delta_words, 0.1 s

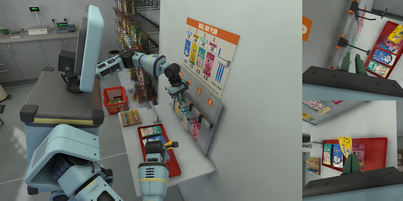R 68 749 544, 26 81 53, 47 37 -80, 2. L 189 590 780, 35 92 -18, -87 25 -42, 17. Base. Camera 1674, 0 59 80, 100 0 0

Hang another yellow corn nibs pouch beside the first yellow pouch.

R left 2 up 23 away 20 tipaway 11 ccw 6 tipright 11 open 1 L left 19 up 32 near 3 cw 1 tipright 1
